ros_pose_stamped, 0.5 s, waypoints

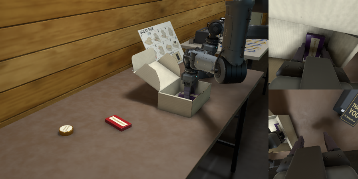R 249 -187 132, 10 -1 -99, -1 -100 0, 70. L 268 -12 19, 0 0 -100, -2 -100 0, 53. Base. Camera -185 1243 611, 49 -78 -39, -85 -53 1
right_pose: {position: {x: 0.2488, y: -0.1871, z: 0.1318}, orientation: {x: 0.999, y: -0.007, z: 0.052, w: 0.002}}
right_gripper: {position: 0.0705}
left_pose: {position: {x: 0.2679, y: -0.0124, z: 0.0193}, orientation: {x: -1.000, y: 0.009, z: 0.002, w: 0.001}}
left_gripper: {position: 0.0534}
base: {forward: 0.0000, left: 0.0000, turn_left: 0.000}

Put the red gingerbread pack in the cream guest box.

right_pose: {position: {x: 0.2484, y: -0.1871, z: 0.1316}, orientation: {x: 0.998, y: -0.008, z: 0.054, w: 0.000}}
left_pose: {position: {x: 0.2662, y: -0.0134, z: 0.0193}, orientation: {x: -1.000, y: 0.009, z: 0.000, w: 0.000}}
left_gripper: {position: 0.0614}
base: {forward: 0.0004, left: 0.0000, turn_left: 0.000}
